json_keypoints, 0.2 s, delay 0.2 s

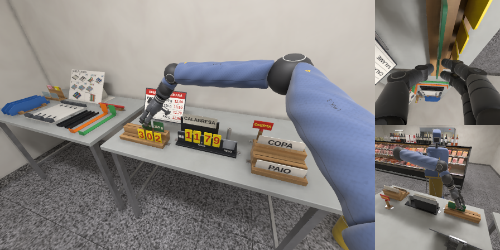R 887 274 974, 16 55 -82, -96 28 0, 14, tips 0 -19 177, 15 18 178, -15 17 178. Base. Head 2 32. Camera 147 1 1413, 85 3 -53, 4 -100 0
{"arm": {"points": [866.9, 208.3, 1072.2, 903.0, 269.0, 973.7, 870.1, 278.7, 973.6], "thumb": [0.0, -19.2, 177.1], "index": [15.2, 17.8, 178.2], "middle": [-15.2, 17.5, 177.9]}, "base": [0.0, 0.0, 0.000], "head": [0.036, 0.555]}

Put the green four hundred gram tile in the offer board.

{"arm": {"points": [866.9, 208.3, 1072.5, 897.2, 270.7, 974.0, 875.9, 277.0, 973.9], "thumb": [0.0, -12.1, 177.1], "index": [15.2, 12.8, 178.2], "middle": [-15.2, 12.5, 177.9]}}
